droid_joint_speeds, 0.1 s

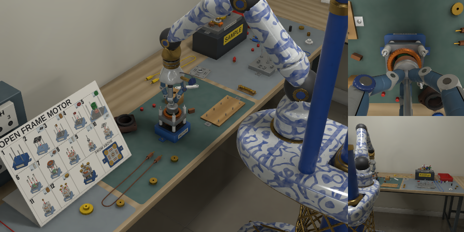R joints -22 31 -11 106 8 45 -52, 492 105 151, -2 -1 -100, 50 86 -2, 8, tips 0 -10 146, 11 6 145, -11 6 146. Torso joints 580. Base. Camera -449 1295 1257, 49 -62 -61, -79 -62 0

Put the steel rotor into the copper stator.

[0.00, 0.03, 0.00, 0.00, 0.00, -0.02, 0.00, 0.93, 0.000, 0.000, 0.000, 0.000, 0.000, 0.000, 0.000, 0.000, 0.000, 0.000, 0.000, 0.000, 0.00]
